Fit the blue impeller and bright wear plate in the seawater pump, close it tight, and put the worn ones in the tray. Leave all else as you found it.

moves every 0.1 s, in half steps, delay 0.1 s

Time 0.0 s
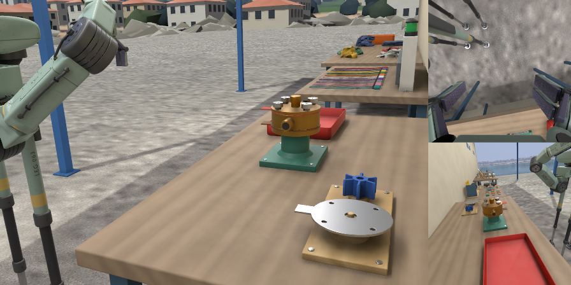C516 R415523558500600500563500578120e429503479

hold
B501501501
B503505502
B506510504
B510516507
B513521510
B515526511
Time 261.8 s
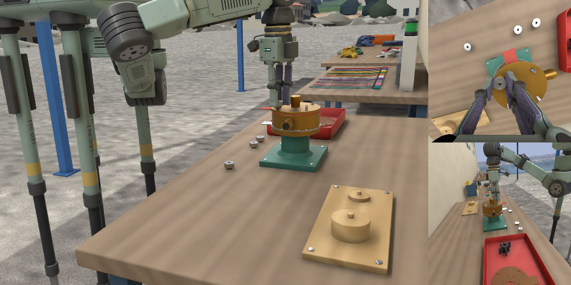C516 R535540496500600500576500565024e453497463

R500500500500622500500e500500500
R500500500500622500500e502504498
R498500500500622500500e502504498
R498500500500620500500e498498502
R500500500500622500500e500500500
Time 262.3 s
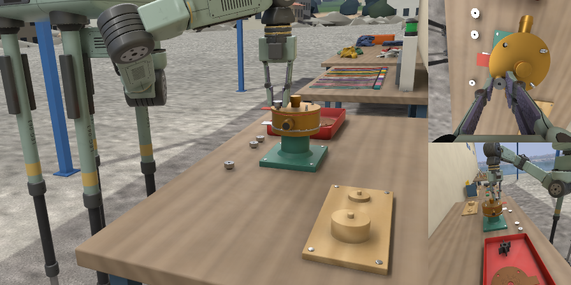C516 R535540496500600500592500461024e453498463

R500500500500622500500e498496502
R500500500500620500500e497492504
R500500500500624500500e500500500
R500500500500620500500e500504498
R500500500500620500500e498496502
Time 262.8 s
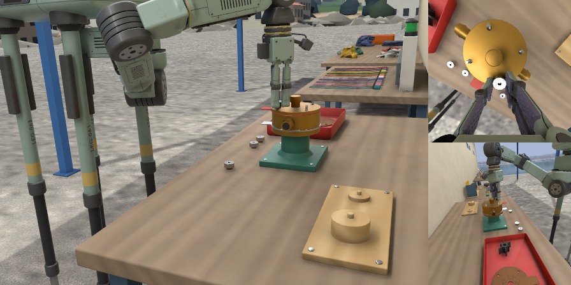C516 R535540496500600500505500400024e453497463

R500500500500620500500e500500500
R500500500500622500500e502504498
R500500500500622500500e500500500
R500500500500620500500e498500500
R500500500500622500500e500504498
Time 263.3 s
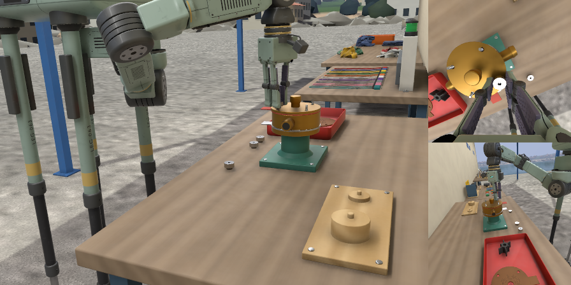C516 R535540496500600500413500450024e453497463

R500500500500624500500e500502498
R500500500500622500500e498498500
R500500500500612500500
R500500500500572500500
hold
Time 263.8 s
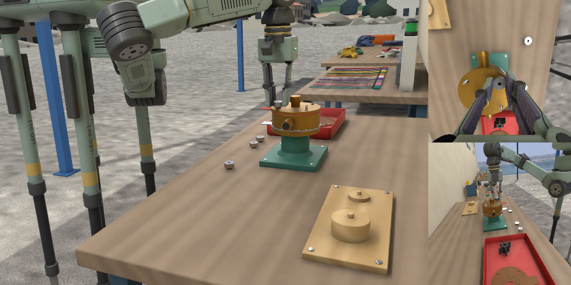C516 R535541496500600500416500554024e453495464

hold
hold
R500500500500488500510
R500500500500472500500e505520491
R500500500500436500500
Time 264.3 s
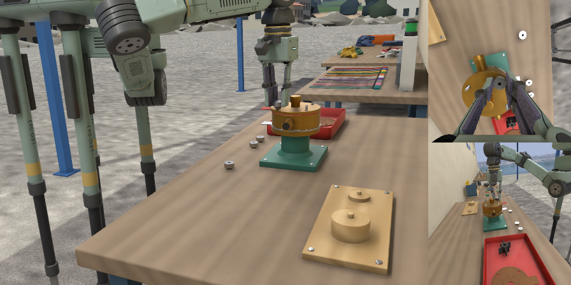C516 R535541496500600500421500562025e452494465

R500500500500400500500
R500500500500382500500
R500502500500378500500
R500502500500380500500e514528490
R500500500500378500500e500498500
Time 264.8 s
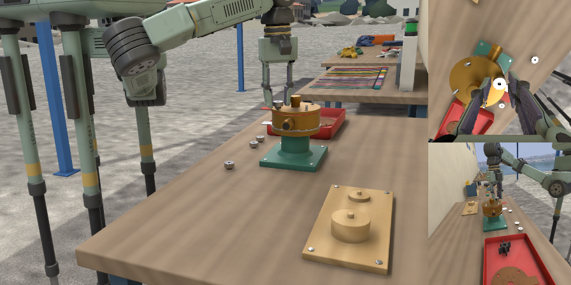C516 R535541496500600500404500471034e457507459

R500498500498376500500e498498500
R500500500500376500500e500500500
R500502500500378500500e498494502
R500500500500380500500e500500500
R498498500500378500500e500502500
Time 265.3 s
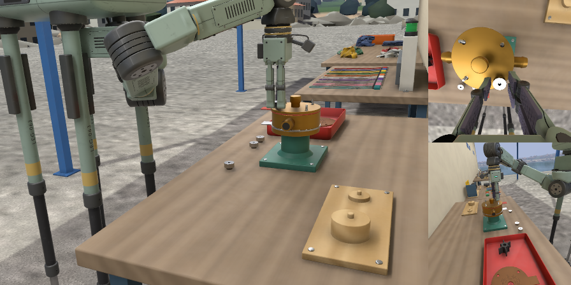C516 R535541496500600500474500403034e457505460

R500500500500378500500e498496502
R500500500500380500500e502500500
R500500500500380500500e500500500
R500500500500378500500e500498500
R500500500500380500500e502500500
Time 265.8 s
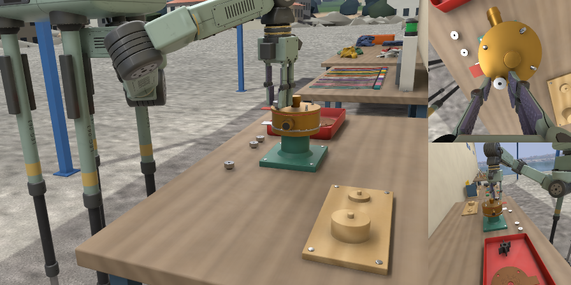C516 R535541496500600500575500434034e457506460

R500500500500380500500e500500500
R500500500500378500500e500500500
R500500500500380500500e500498500
R500500500500378500500e498500500
R500500500500380500500e504506499
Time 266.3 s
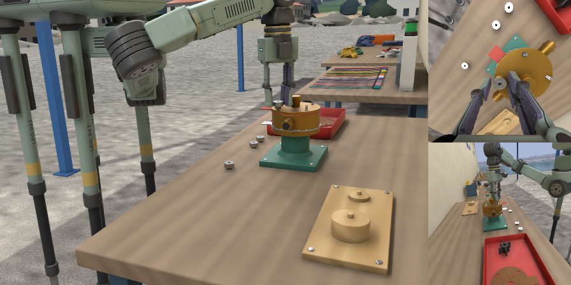C516 R535540496500600500592500538034e457506460

R500500500500380500500e502500500
R500500500500378500500e504506499
R500500500500388500500e500498502
R502500500500428500500
R500500500500474500500
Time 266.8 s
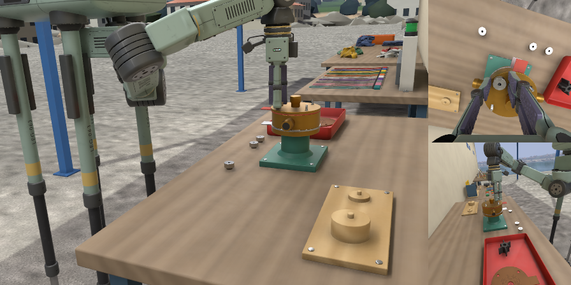C516 R535541496500600500509500600034e457506459

hold
hold
R500500500498512500486
R500500500498530500500e491482505
R500500500500566500500
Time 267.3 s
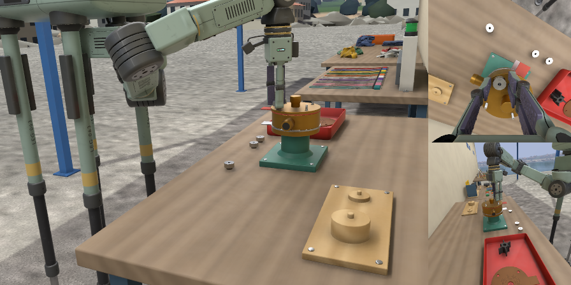C516 R535541496500600500500500600033e457506460

R500500500500600500500e479452517
R500500500500614500500e481458518
R500500500500620500500e488474510
R500500500500620500495e498496502
R500500500500620500500e502504498
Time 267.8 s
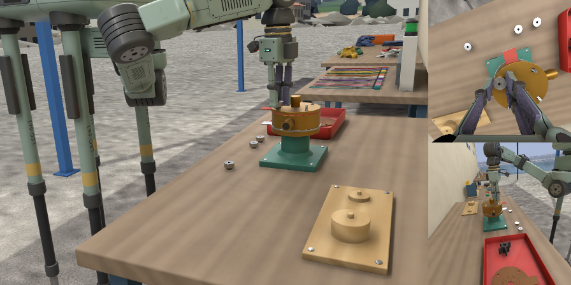C516 R535541496500600500576501565024e453497463

R500500500500620500500e500502500
R500500500500622500500e500500500
R500500500500624500500e498498500
R500500500500622500500e496494501
R500500500500620500500e500500500
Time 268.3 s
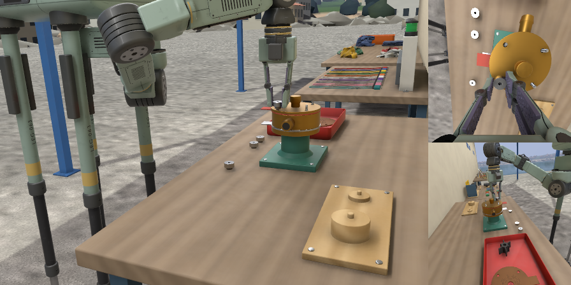C516 R535541496499600500592501460023e453497463

R500500500500622500500e500506498
R500500500500622500500e500500500
R500500498500620500500e500500500
R500500498500620500500e502504498
R500500498500620500500e500500500
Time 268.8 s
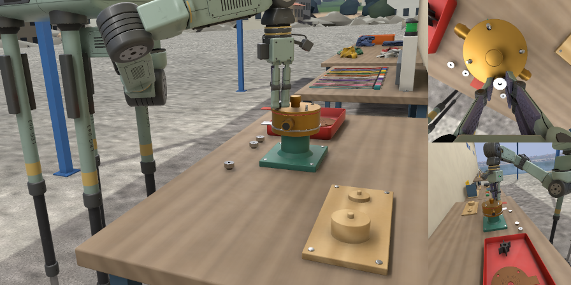C516 R535541497500600501505501400023e453497463

R500500498500622500500e500498502
R500500498500624500500e502504498
R498500498500624500500e502504498
R498500498500620502500e500498502
R498500500500622502500e502502500
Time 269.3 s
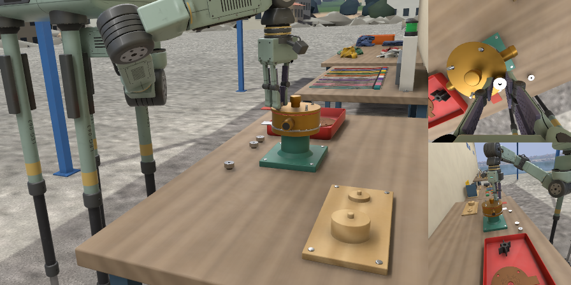C516 R535541496501600500413501451023e453498462

R498500500500620500500e498496502
R498500500500622500500e497490504
R498500500500612502500
R498500500500570502500
R498500500500526500500e497494504
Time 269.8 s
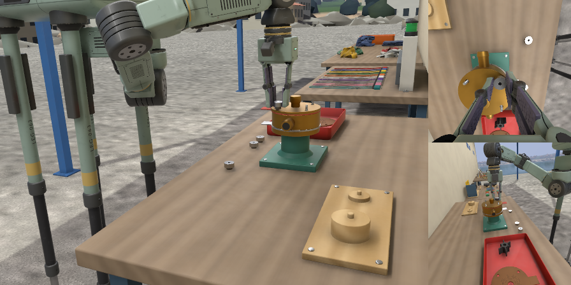C516 R536541496501600500417500555023e452495464

hold
hold
R498500500500488502510
R498500500500470502500
R498500500500434500500
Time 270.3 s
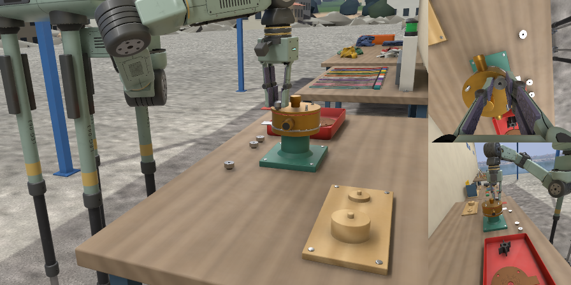C516 R536541496500600500420500560023e452495464

R498500500500398500500
R498500500500378500500
R498500500500378500500
R500500500500378500500e514530490
R500500500500376500500e502500500
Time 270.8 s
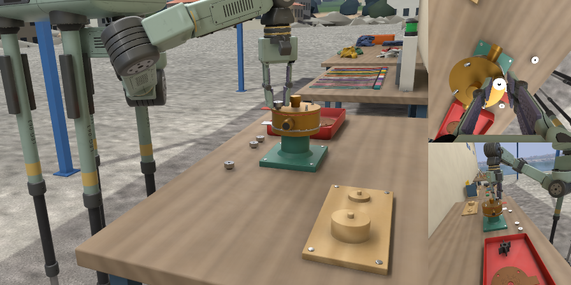C516 R535541496500600500404501470034e457506459

R500500500500378500500e500500500
R500500502500380500500e502500500
R500502500500380500500e500496502
R500500500500380500500e502502500
R500500500500380500500e500500500
